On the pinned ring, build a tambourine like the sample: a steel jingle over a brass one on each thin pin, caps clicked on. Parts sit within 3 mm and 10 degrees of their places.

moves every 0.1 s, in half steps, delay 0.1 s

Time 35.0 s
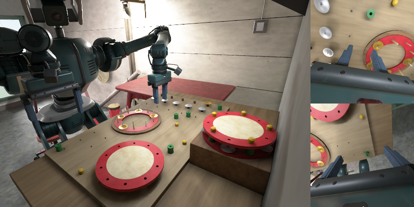C523 R430555358500600500436500423110e360501330 L509574431499600500437500423050e509507506

L605500524
L605500524
L605502524
L605502524
L605502524
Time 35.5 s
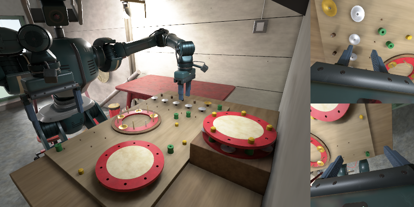C523 R430555358500600500436500423110e360501330 L537574438499600500437500422050e510510506

L605502524
L594502522
L572502517
L545500508
hold
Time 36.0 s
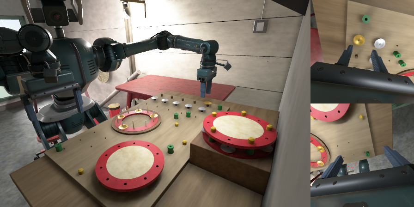C523 R430555358500600500436500423110e360501330 L560574444499600500437500422050e511513499

L504500499
L500500500498500498500
hold
hold
L500518500e500500498
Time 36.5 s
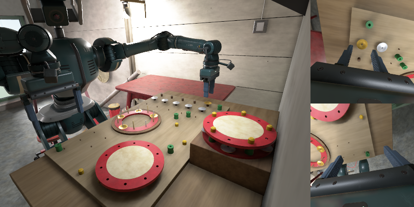C523 R430555358500600500436500423110e360501330 L561574444500600500437500423050e511513500

L500540502
L500550502
L502546502
L500532500
L500518500
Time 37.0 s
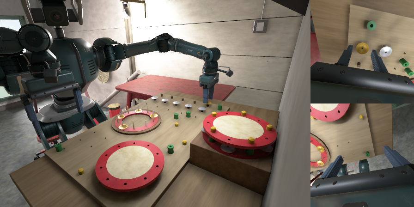C523 R430555358500600500436500423110e360501330 L561584444500600500437500423050e512517499

L500508500
L500502500
hold
L500498500500500500476
L500500500
hold
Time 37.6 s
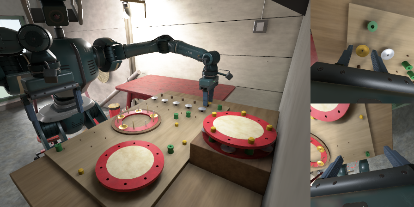C523 R430555358500600500436500423110e360501330 L561586444500600500437500423045e512517499

hold
hold
hold
L500498500
L500484500
L498468498
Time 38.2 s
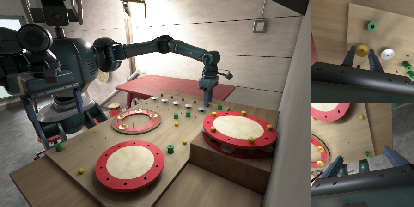C523 R430555358500600500436500423110e360501330 L561585444500600500437500423035e512517499

L482462489
L462468475
L440476461
L421484450e496478497
L414490445
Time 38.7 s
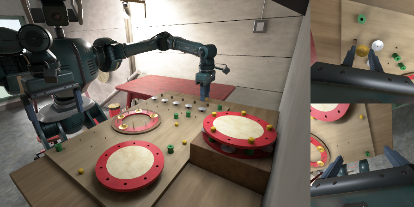C523 R430555358500600500436500423110e360501330 L552577438500600500437500423035e511512500

L412492444
L412494444
L412496444
L413496442
L415498443e497482457
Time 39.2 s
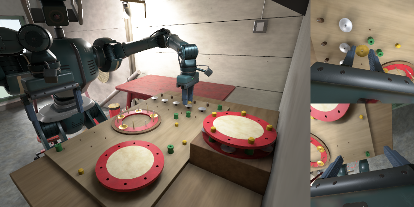C523 R430555358500600500436500423110e360501330 L528576423501600500437500423035e511509494

L414500445
L414500447
L412500444500500502500
L412502444
L412504444e485488433
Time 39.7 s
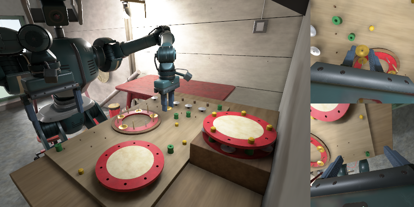C523 R430555358500600500436500423110e360501330 L505575408500600500437500423035e509506480

L418502447
L433500456
L451502469
L474502483
L491500494
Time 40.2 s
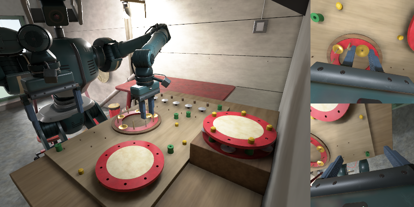C523 R430555358500600500436500423110e360501330 L488576397500600500437500423035e506504467

hold
hold
L500512500
L498526500
L498528500
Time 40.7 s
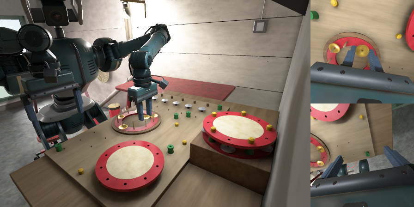C523 R430555358500600500436500423110e360501330 L487579397500600500437500423035e506505467

L500522500
L500524502
L500532502
L500530500
L500522500
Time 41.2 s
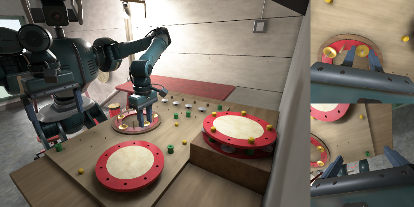C523 R430555358500600500436500423110e360501330 L487586397500600500437500423035e506509466

L502510500
hold
hold
L500500500500500500510
L500500500500500500509
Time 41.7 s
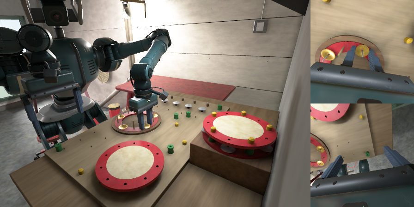C523 R430555358500600500436500423110e360501330 L487587397500600500437500423036e506510466

hold
hold
L500492500
L500476500
L500458500e495474505
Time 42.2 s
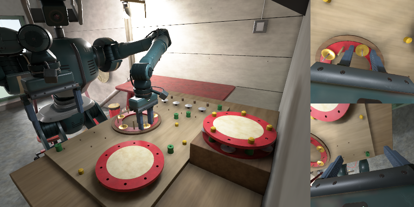C523 R430555358500600500436500423110e360501330 L487585397500600500437500423044e506509466

L502446502e494468509
L511450516500500500506
L526470539
L539484557
L546490573
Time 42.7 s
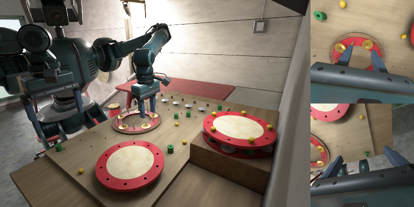C523 R430555358500600500436500423110e360501330 L492575404500600500437500423050e508503476

L553492580
L555494581e507502588
L553496580e501502585
L553498580e498508585
L555500583
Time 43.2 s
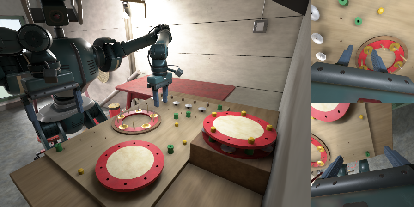C523 R430555358500600500436500423110e360501330 L506573425500600499437500423050e509505499

L555500583
L553502580
L553504580
L549504571
L537502555
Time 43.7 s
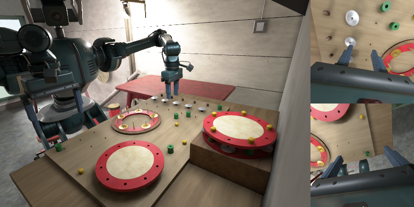C523 R430555358500600500436500423110e360501330 L520574446500600499437499423050e506511520

L522500534e490502525
L509500516
hold
hold
hold
L500520500
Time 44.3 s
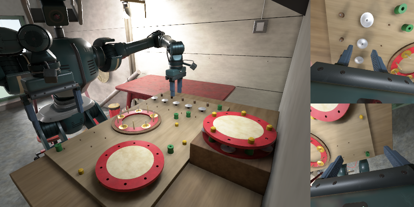C523 R430555358500600500436500423110e360501330 L523574451500600500437500423050e504512523

L502542500
L500552500
L500548498
L500534498
L502520500
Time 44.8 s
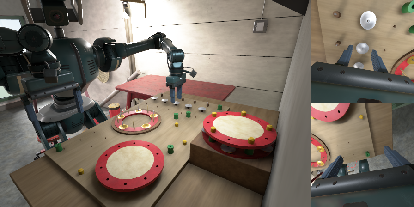C523 R430555358500600500436500423110e360501330 L523585451500600500437500423050e505515522

hold
hold
L498500500500500500476
hold
L500500500
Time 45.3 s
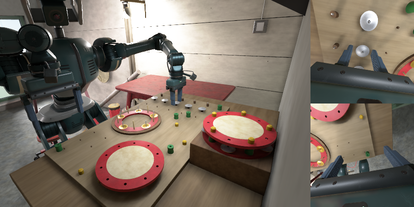C523 R430555358500600500436500423110e360501330 L523586451500600500437500423041e506515522

hold
hold
hold
L500496500
L500484500
L496468497
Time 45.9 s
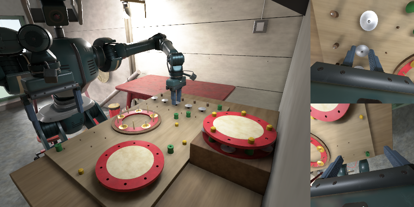C523 R430555358500600500436500423110e360501330 L523586451500600500437500423035e505515522

L484462485
L469466470
L446476450e511474459
L428482435e514468442
L421488428
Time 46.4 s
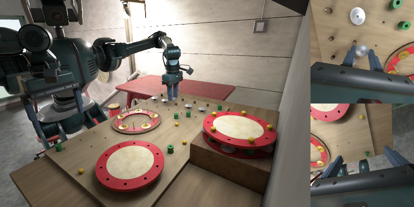C523 R430555358500600500436500423110e360501330 L514578443500600500437500423035e507509515

L419492427
L419494427
L419496427e505476412
L421498428e500476409
L421498428e494480406
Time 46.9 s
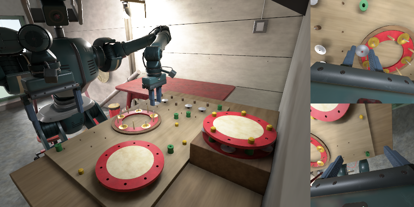C523 R430555358500600500436500423110e360501330 L493576424500600500437501423035e509503492

L421500428e488488403
L421502428e483490402
L421502428500500502500e476494403
L425502430e471496408
L439502443
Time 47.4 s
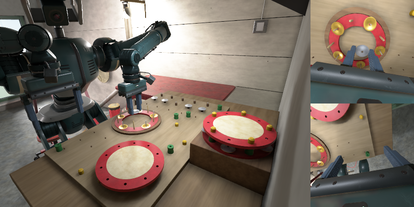C523 R430555358500600500436500423110e360501330 L472576404500600501437500423035e504501466

L454502460
L475500479
L493500493
hold
hold
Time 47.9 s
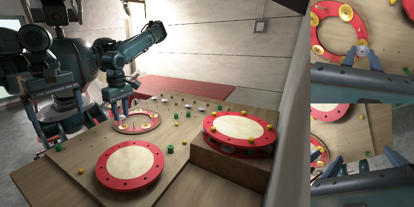C523 R430555358500600500436500423110e360501330 L464576397500600500437500422035e501501459

L500500500
L500502500
L500514500
L502528500
L502528500
L500522500
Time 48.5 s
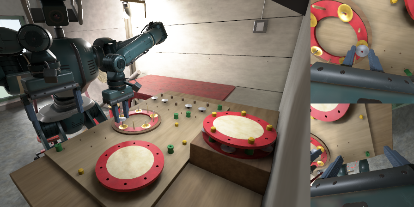C523 R430555358500600500436500423110e360501330 L464580397500600500437500423035e501503458

L500520500
L500524500
L500522500
L500516500
L500508500
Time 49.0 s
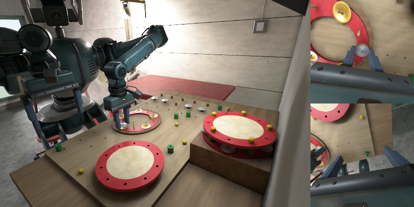C523 R430555358500600500436500423110e360501330 L464585397500600500437500423035e502506457

L500504500
hold
hold
L500502500500500500510
L500502500500500500509
hold
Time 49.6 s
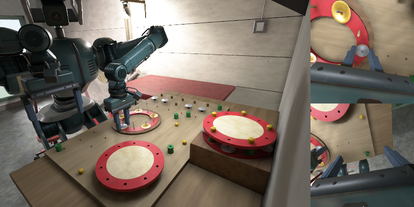C523 R430555358500600500436500423110e360501330 L464586397500600500437500422043e502506457

hold
L500490500
L500474500
L502460502
L503452505
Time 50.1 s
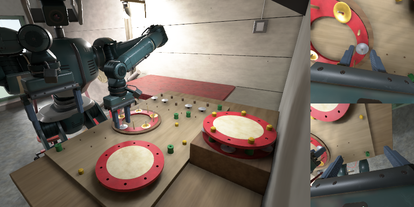C523 R430555358500600500436500423110e360501330 L465582397500600500437500423044e502504458

L511458516500500500506e502472525
L526472537
L541486558
L552492574
L557492583
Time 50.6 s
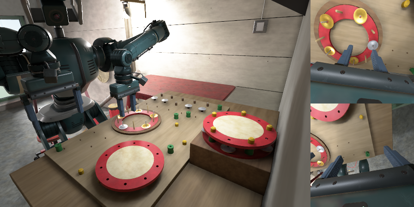C523 R430555358500600500436500423110e360501330 L472575408500600500437500423050e506500473

L558494585e517502602
L559496583
L557496583
L557498583
L559498583
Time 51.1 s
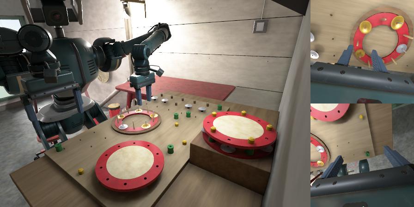C523 R430555358500600500436500423110e360501330 L489573433499600500437499423050e509504501

L559500583502500498500e483520599
L559502583
L559502583
L559502583
L552502574
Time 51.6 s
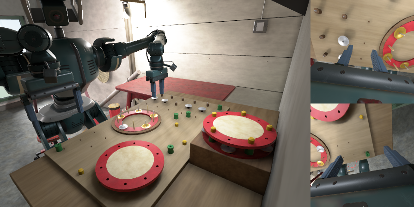C523 R430555358500600500436500423110e360501330 L503574453500600500437500423050e502513528

L539502557
L524500535500500498500
L512500514
hold
L500500500
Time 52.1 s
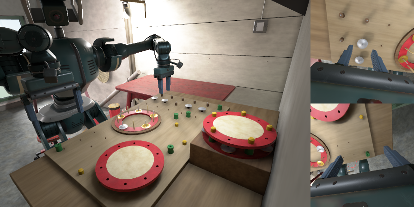C523 R430555358500600500436500423110e360501330 L509574462500600500437500423050e498517536

hold
L500510500
L500532500
L500548500
L498552500
L498542498
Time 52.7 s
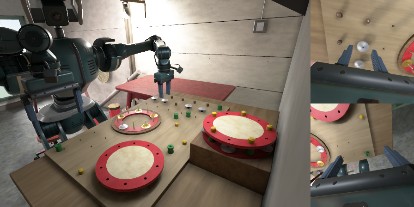C523 R430555358500600500436500423110e360501330 L509583462500600500437500423050e499519535

L500526498
L502512500e500494498
hold
hold
hold
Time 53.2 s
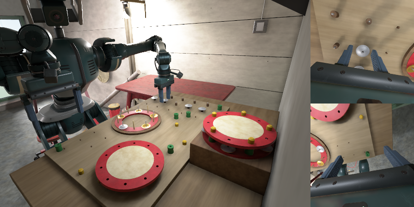C523 R430555358500600500436500423110e360501330 L509586462500600500437500423050e499519535

L500500500500500500476
hold
hold
hold
hold
hold
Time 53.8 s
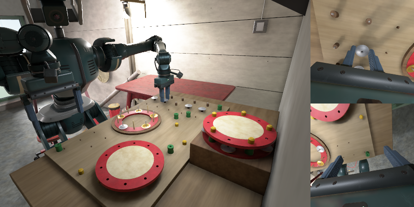C523 R430555358500600500436500423110e360501330 L509586462500600500437500423035e499519535

L500492500
L500476500
L491466492
L475466477
L456472460
L437476444
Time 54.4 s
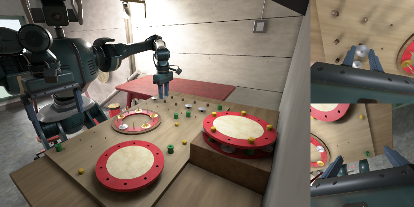C523 R430555358500600500436500423110e360501330 L506579458501600500437501423035e501515531

L424482436
L420488433500500502500e529458416
L422496432e524458407
L422500432e520464398
L429504439e514474405
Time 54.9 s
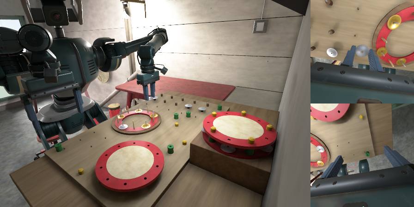C523 R430555358500600500436500423110e360501330 L486576441501600501437501423035e508505508

L445504452e507482424
L467504470e502490452
L486500487
hold
hold
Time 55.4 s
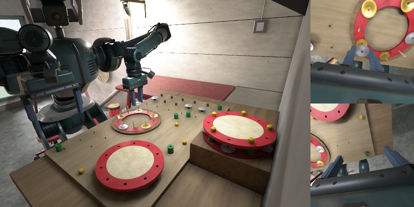C523 R430555358500600500436500423110e360501330 L476577432500600500437500423035e509502497

hold
L504512501
L504524501
L504524501
L502520500
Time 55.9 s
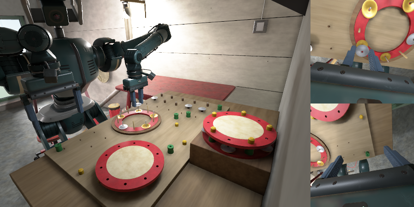C523 R430555358500600500436500423110e360501330 L476580433500600500437500423035e509504496

L500520500
L498524500
L500522500
L500518500
hold
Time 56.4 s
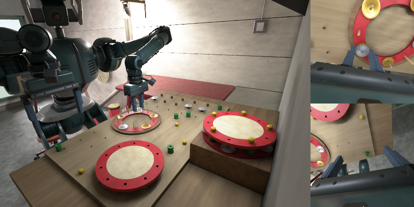C523 R430555358500600500436500423110e360501330 L476585433500600500437500423035e510507495

hold
hold
L500500500500500500510
L500500500500500500509
hold
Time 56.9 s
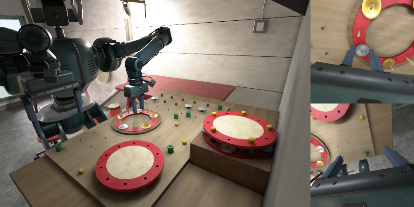C523 R430555358500600500436500423110e360501330 L476586432500600500437500423045e510507495

hold
L500492500
L500476500
L502460500
L503452505
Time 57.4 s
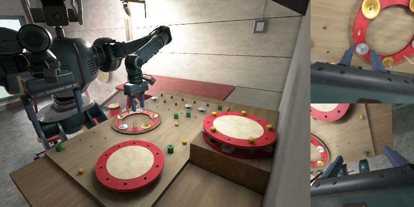C523 R430555358500600500436500423110e360501330 L476581433500600500437500423044e510505496

L509458518500500500506e492482535
L519474540e490494559
L530486562e487512585
L537492577e482528606
L540496586e472540617
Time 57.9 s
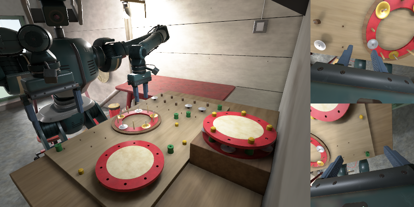C523 R430555358500600500436500423110e360501330 L482575445500600500437500423050e506506514

L542502588e462550615
L542504586e453554608
L542506586
L537508577
L530508562
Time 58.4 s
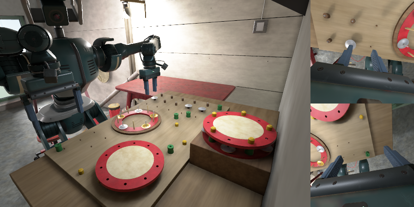C523 R430555358500600500436500423110e360501330 L493576467500600499437499423050e493521542

L519504540
hold
hold
hold
L500518498
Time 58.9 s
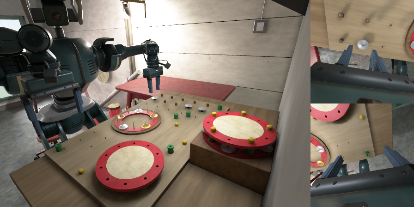C523 R430555358500600500436500423110e360501330 L495576472500600500437500423050e489525547

L498534498
L498542500
L500540500
L500528500
L500516500
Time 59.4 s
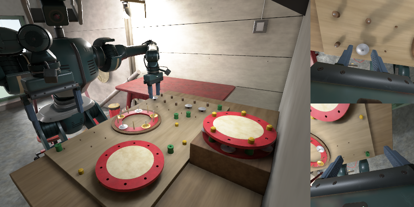C523 R430555358500600500436500423110e360501330 L495585472500600500437500423050e490526546

hold
hold
hold
L500500500500500500476
hold
hold
